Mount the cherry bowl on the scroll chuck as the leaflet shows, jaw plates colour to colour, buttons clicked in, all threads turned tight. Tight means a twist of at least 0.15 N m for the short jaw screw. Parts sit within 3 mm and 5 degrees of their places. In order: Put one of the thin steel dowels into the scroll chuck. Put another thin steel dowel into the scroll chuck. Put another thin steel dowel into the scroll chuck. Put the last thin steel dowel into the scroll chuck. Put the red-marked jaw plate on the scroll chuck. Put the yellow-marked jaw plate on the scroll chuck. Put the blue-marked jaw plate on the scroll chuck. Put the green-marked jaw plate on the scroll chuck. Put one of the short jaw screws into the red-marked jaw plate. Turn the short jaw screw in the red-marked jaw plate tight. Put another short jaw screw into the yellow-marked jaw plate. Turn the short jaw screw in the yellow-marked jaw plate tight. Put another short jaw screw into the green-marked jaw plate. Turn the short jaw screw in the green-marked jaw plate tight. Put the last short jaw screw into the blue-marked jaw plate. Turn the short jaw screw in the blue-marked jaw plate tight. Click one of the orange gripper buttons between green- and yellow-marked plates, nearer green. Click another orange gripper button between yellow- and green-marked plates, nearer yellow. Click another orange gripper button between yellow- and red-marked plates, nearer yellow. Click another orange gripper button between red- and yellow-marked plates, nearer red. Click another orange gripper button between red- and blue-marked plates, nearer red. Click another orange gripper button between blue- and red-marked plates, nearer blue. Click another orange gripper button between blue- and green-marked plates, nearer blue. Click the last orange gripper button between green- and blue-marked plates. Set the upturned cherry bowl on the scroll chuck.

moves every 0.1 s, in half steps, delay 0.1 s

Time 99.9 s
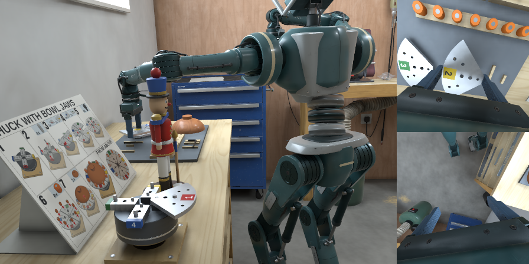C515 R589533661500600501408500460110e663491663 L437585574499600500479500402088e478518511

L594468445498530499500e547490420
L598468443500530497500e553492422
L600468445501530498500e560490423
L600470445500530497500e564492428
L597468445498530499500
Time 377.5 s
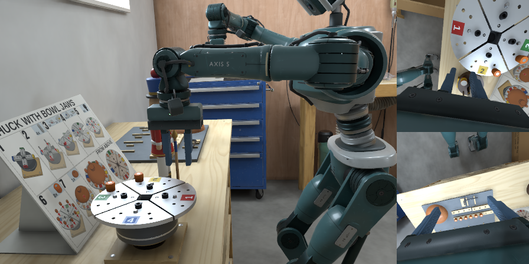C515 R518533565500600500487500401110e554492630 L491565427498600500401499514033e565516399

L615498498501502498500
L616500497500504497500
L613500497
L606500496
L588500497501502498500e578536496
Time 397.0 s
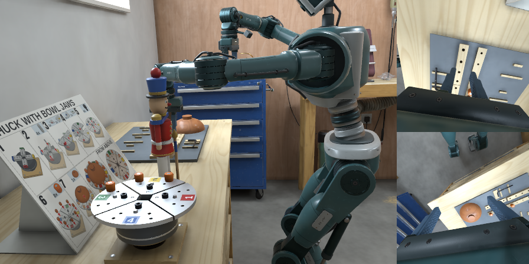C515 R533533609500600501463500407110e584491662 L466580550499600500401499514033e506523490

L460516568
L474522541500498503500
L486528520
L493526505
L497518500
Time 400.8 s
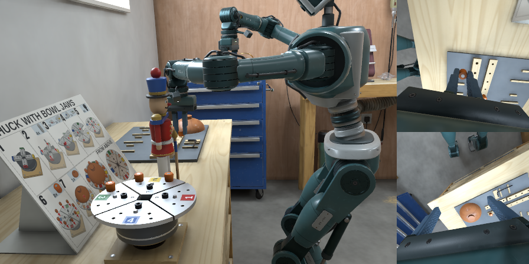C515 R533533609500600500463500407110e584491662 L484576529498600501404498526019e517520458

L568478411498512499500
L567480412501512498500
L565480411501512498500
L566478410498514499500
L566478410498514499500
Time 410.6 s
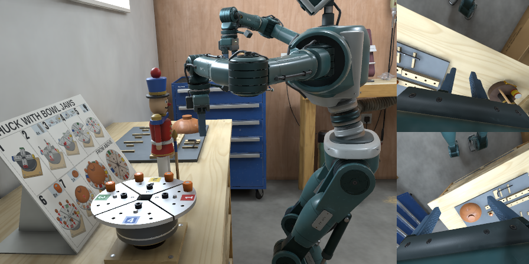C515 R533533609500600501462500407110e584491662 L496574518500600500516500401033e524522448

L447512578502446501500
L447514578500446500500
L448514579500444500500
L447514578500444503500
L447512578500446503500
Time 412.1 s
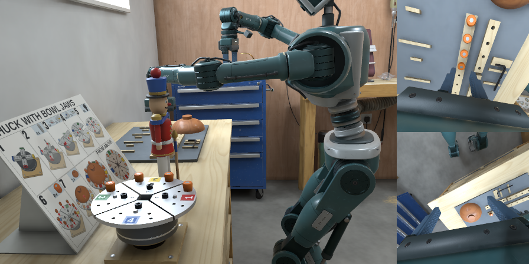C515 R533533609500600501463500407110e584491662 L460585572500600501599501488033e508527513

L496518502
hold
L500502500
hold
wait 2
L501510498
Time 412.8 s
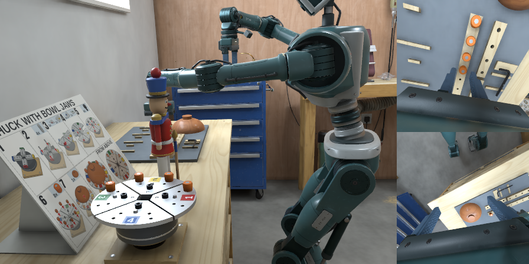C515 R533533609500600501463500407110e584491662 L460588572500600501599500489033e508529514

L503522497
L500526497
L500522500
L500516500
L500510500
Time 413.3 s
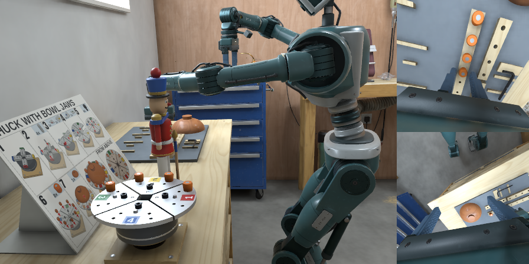C515 R533533609500600501463500407110e584491662 L460593572500600501599500489033e509531514

hold
L500502500
L500502500500500500467
hold
L500500500
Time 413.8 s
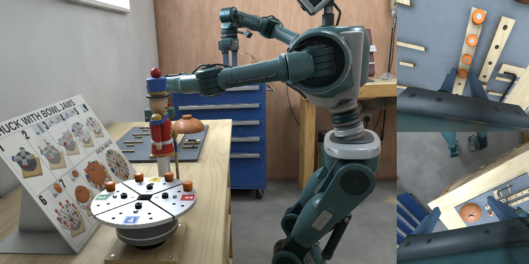C515 R533533609500600501463500407110e584491662 L460594571500600501599500489021e509532514

hold
hold
hold
L500482500
L501466498
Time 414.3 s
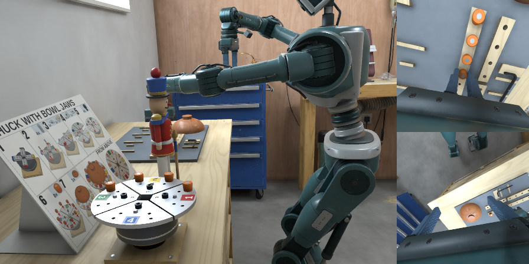C515 R533533609500600501463500407110e584491662 L460593571500600501599500489019e508531514

L503452497
L507452488500502500500e492472475
L520464470500506500500e490474443
L535476448500508500500e490486414
L550482427498512499500
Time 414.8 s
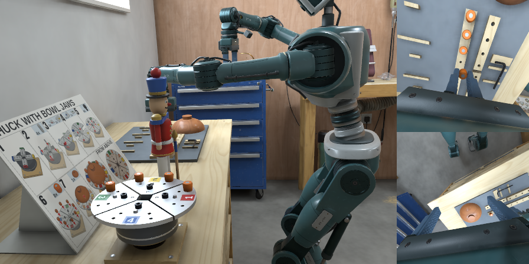C515 R533533609500600500463500407110e584491662 L464583566499600501599501485019e506526503

L559480412498514499500
L564482405498516499500
L566480404501514498500
L566480404501516498500e529490389
L564480403498516499500e535488397
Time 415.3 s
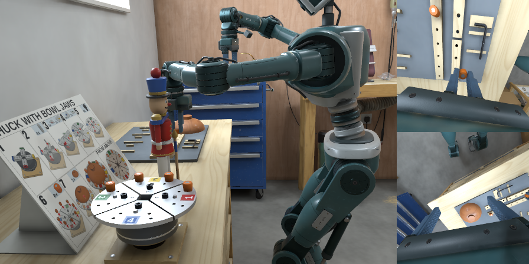C515 R533533609500600500463500407110e584491662 L480578542498600501596502472019e510524472

L564480403498516499500e544488399
L566480404498516499500e551492402
L566480404498516499500e559490406
L564480405500514497500e568490408
L563480404500514497500
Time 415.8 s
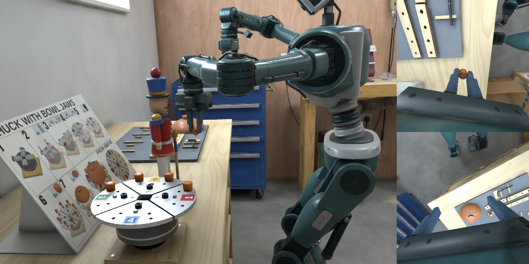C515 R533533609500600500462500407110e584491662 L497573517499600501591501459019e524522447

L564478403498516499500
L564478403500516500500
L564478405500516500500
L564480405498516499500
L563480404498516499500
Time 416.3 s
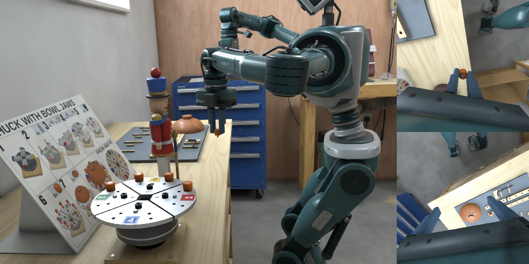C515 R533533609500600500463500407110e584491662 L514567493498600501585502447019e551520427

L563480404498516499500e633502454
L561480403500514500500e637508465
L550480401498510499500e633514480
L531484399e616514491
L498490398498496499500
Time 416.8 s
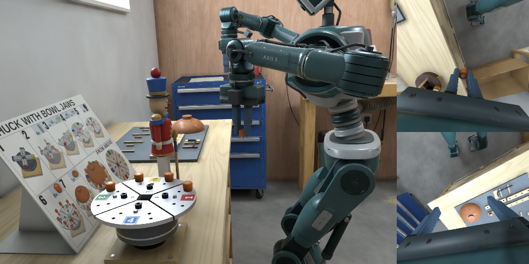C515 R533533609500600501463500407110e584491662 L528562467499600500579501439019e585522420

L467496398500486500500
L447498397500480500500
L440500397500478500500e486496501
L437500400497476500500e473500498
L436500401497476500500e464498499
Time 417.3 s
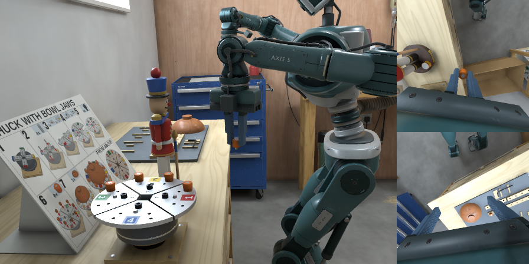C515 R533533609500600501463500407110e584491662 L515562438499600501589501454019e587521420

L436500401499476502500e460496498
L435500400499476502500e453496500
L435502400499476502500
L435502400497476500500
L436504401497476500500
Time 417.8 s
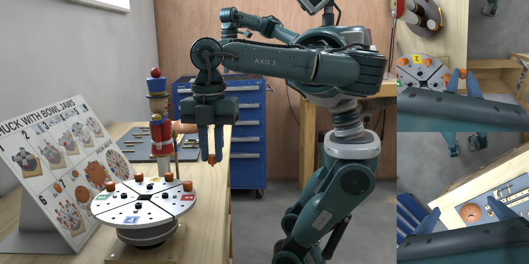C515 R533533609500600501463500407110e584491662 L500562415499600501596501472019e575520420

L438506405499476502500
L445508419499480502500
L457512436499484502500
L472524462497490500500
L484532482
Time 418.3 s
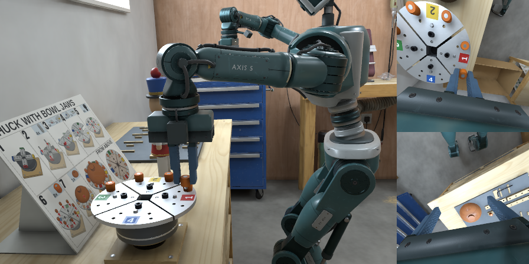C515 R533533609500600501463500407110e584491662 L489566396499600500599501487019e559519424

L491528495
L496518499
hold
hold
L499500502
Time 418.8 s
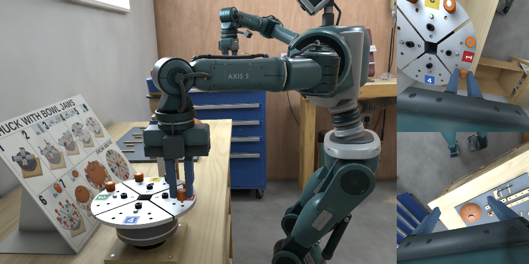C515 R533533609500600501463500407110e584491662 L488569395499600500599501487019e558520424

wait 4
L500506500
L500510500
L500510500
L500508500
L502508501
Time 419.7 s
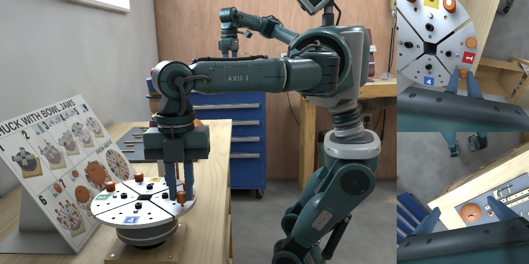C515 R533533609500600501463500407110e584491662 L488571395499600500599501487019e558520424

L500508500
L500510500
L500510500
L500510500500500500500
hold
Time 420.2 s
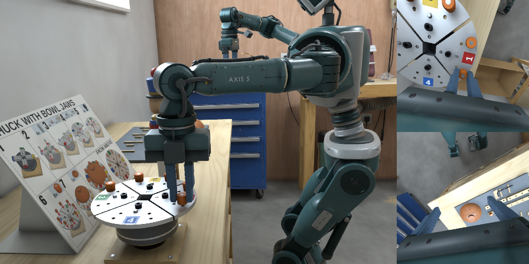C515 R533533609500600500463500407110e584491662 L488571396498600500599502488019e558520424

hold
L500512500
L498514499
L498520499
L498526499
L498530499
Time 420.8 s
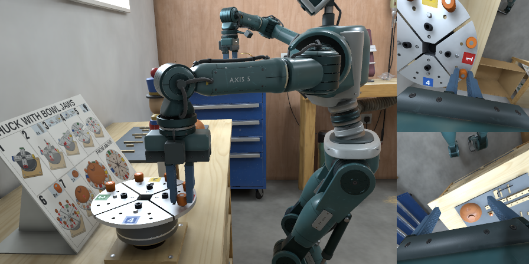C515 R533533609499600500463500407110e584491662 L488572396498600499599502488019e558520424

L498534499
L498534499
hold
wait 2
L498518499
L498508499
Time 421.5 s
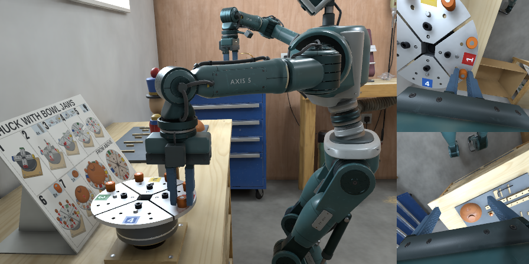C515 R533533609499600500463500407110e584491662 L488573396498600499599502488019e558520424

L498502499
L498498499
hold
hold
L498498499500500500511
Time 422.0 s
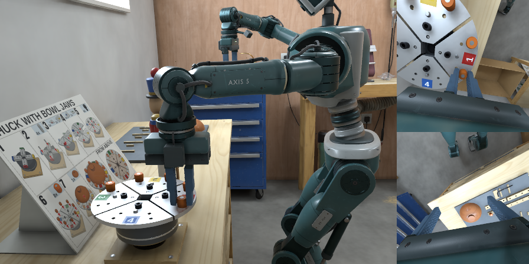C515 R533533609500600501463500407110e584491662 L488573395499600500599501488019e558520424

hold
L500498500
hold
hold
hold
L500484500
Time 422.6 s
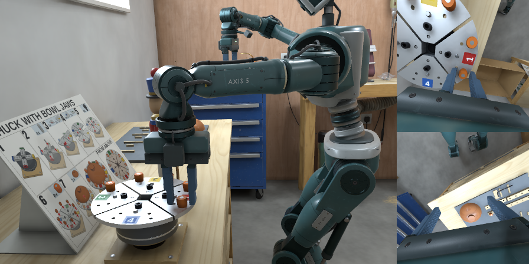C515 R533533609500600501463500407110e584491662 L488573395499600500599501488030e558520424

L503468503500500500503
L510464516
L522474533
L536486558500502500500e556504482
L549494579e571504483
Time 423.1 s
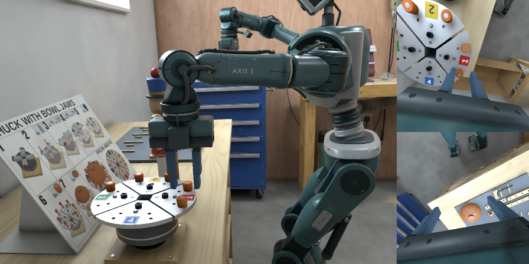C515 R533533609500600501462500407110e584491662 L492566402499600500599501487033e565519422

L558496594500502500500e572506484
L561496599501504498500
L560498601
L561502599
L561502599503502500500
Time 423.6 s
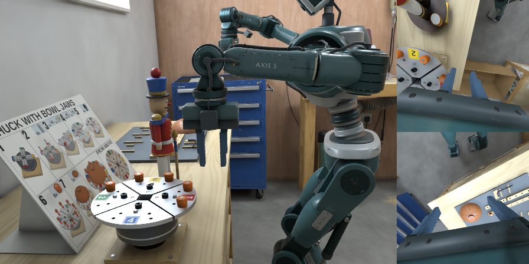C515 R533533609500600501463500407110e584491662 L509565430498600499599501485033e582520420

L561500599503504500500e541506497
L560500601501504498500e533508501
L560500601e526506500
L560500598501502498500e517504501
L558500594e510504500
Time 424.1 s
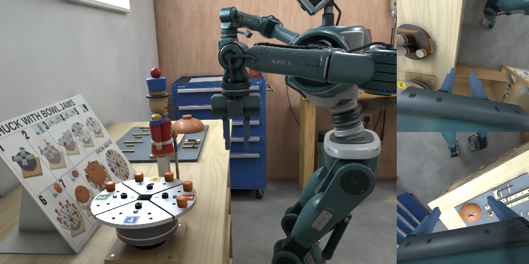C515 R533533609500600501463500407110e584491662 L523565453498600499598501482033e590521420

L548500578503502500500
L536500560
L522502539501502498500
L512502523
L505500512
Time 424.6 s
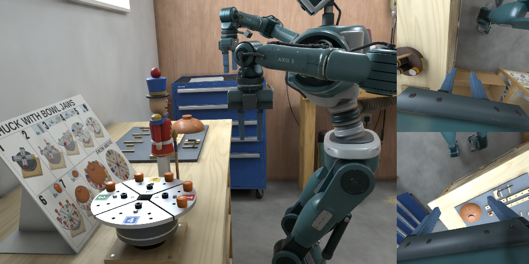C515 R533533609500600501463500407110e584491662 L531565466499600500598501481033e590521420

L502500504
hold
hold
B501499497
B504497487
B509493472
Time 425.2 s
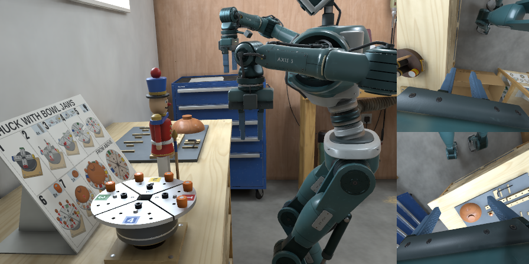C515 R533533609500600501462500408110e585491663 L531565468499600500598501480033e588521421

B514489457
B518484445
B521482435
B523480428
B523479424
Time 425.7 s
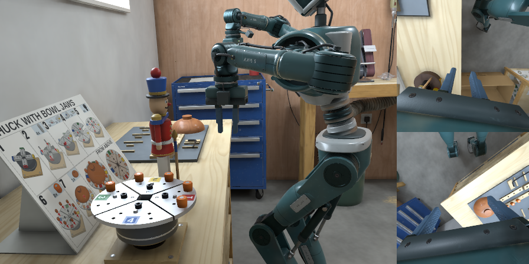C515 R541533634500600501446500416110e604491678 L513565495499600501593501463033e558521440

B524478423
B523479426
B521481432
B518483440
B515487451
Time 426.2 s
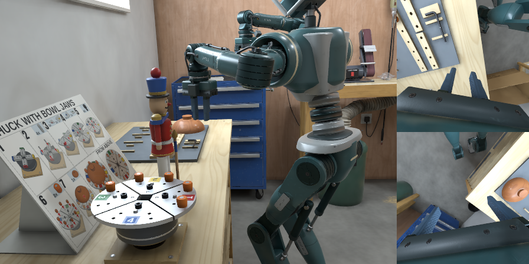C515 R562533667500600501424500435110e632491691 L497565542499600501579501438033e527520473

B511491466
B507495480
hold
hold
hold
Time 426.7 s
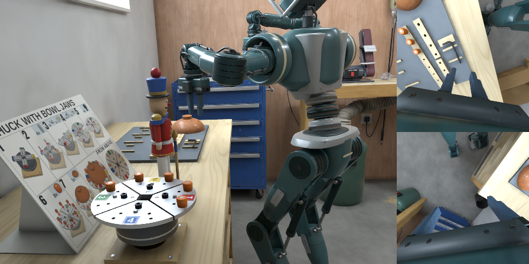C515 R569533674500600501420500440110e640491693 L495565554499600501574501433033e520520483

hold
hold
L487506510500494500500
L472514521500486500500
L451526538500474500500
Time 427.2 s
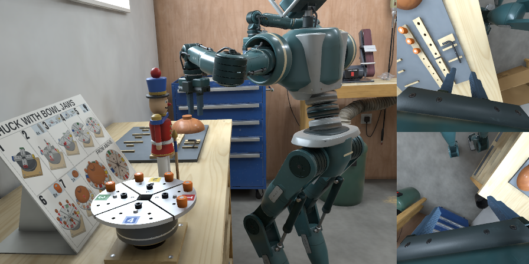C515 R569533674500600501420500440110e640491693 L493566554499600501576501435033e517520484

L434534552500466500500
L425540560500460500500
L422540563499458502500
L422540563499458502500
L422540563500458503500
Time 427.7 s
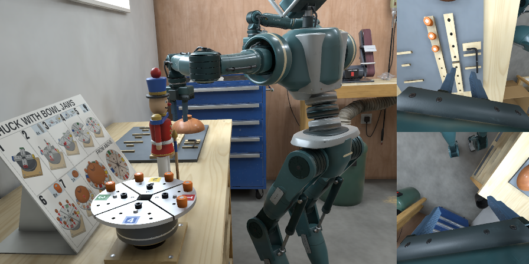C515 R569533674500600501420500440110e640491693 L475575568500600500593500463033e498519499

L430538554502464501500
L443534544502470501500
L463534529500480503500
L481534513500490503500
L493526505
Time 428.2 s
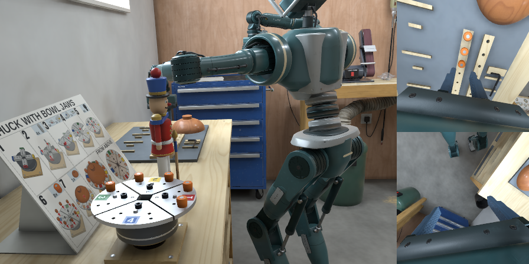C515 R569533674500600501420500440110e640491693 L461585580499600500599501488033e489521511

L497514500
L500506500
hold
hold
hold
hold
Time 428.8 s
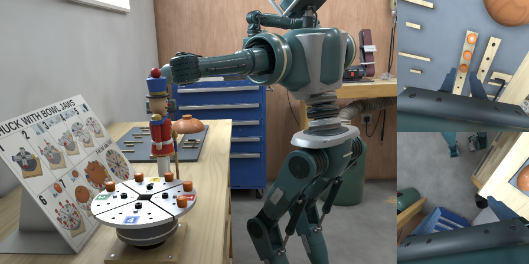C515 R569533674500600501420500440110e640491693 L461588580498600500599502489033e489521511

L503510503
L503522505
L503528505
L500524503
L500518500
L498510499
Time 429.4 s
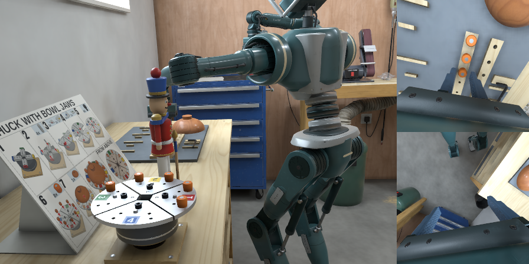C515 R569533674500600501420500440110e640491693 L461593581498600500599502489033e488522512

L500504500
hold
L500500500500500500467
L500500500
hold
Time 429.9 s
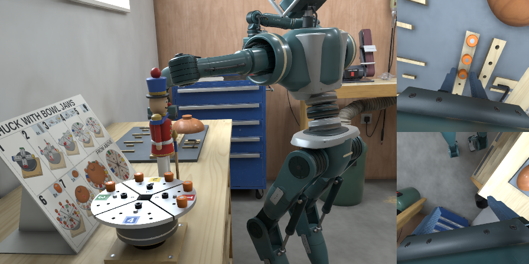C515 R569533674500600501420500440110e640491693 L461594581498600500599502489024e488522512

hold
hold
hold
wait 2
L500484500
L501468498
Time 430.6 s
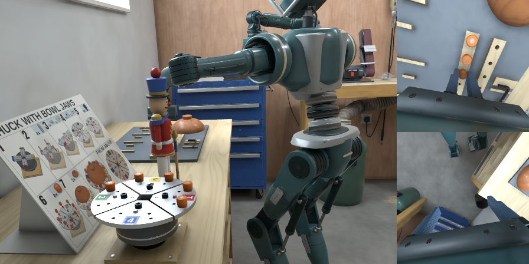C515 R569533674500600501420500440110e640491693 L461593581498600500599502489019e489522512

L503454497
L508452494500504500500
L521454484498510499500
L537460471498518499500
L554458453500526500500
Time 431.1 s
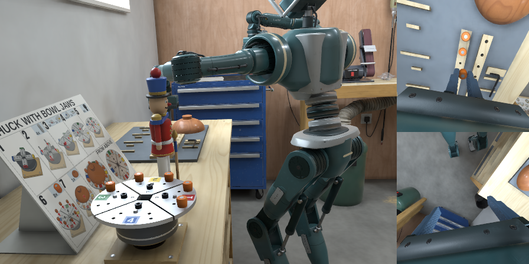C515 R569533674500600501420500440110e640491693 L465581577499600500598502482019e492520507

Re500500500 L567454444500532500500e552496437
L573450439498536499500
L573450439500536497500
L575450437500536497500
L571452442498534499500
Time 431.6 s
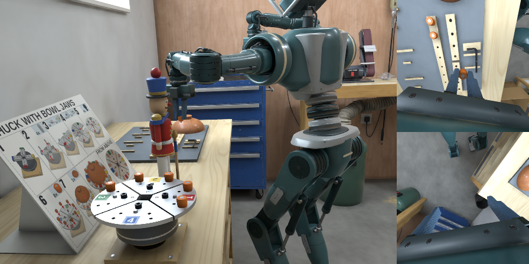C515 R569533674500600501420500440110e640491693 L484569562498600501588502453019e508519490

L558460452498528499500e556508460
L543470463498522499500e544512471
L527482476498514499500e530510483
L516490487498508499500
L507494495
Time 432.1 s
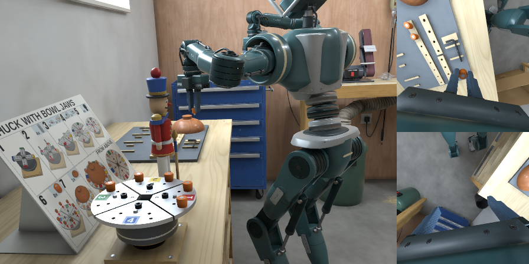C515 R569533674500600501420500440110e640491693 L494562553499600500579501438019e519521484

L501498498
hold
hold
B497502502
B490505506
B480511512
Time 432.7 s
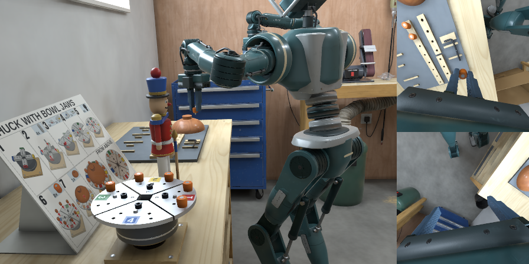C515 R568533673500600500420500439110e640491692 L495562551499600499579500439019e520521481

B470517518
B460522523
B452526528
B446529532
B443531534
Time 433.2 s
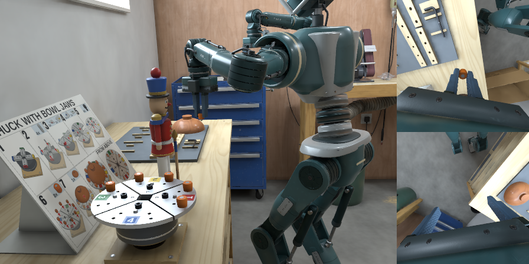C515 R564533645500600501426500433110e634491671 L502562517499600500584501446019e532521450

B440533535
B440532535
B442531534
B447529532
B453526528
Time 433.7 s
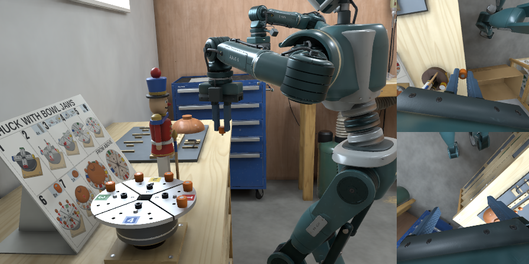C515 R563533604500600501435500424110e628491639 L516562470499600500590501457019e555521408

B461521523
B470516518
B480511512
B491505506
hold
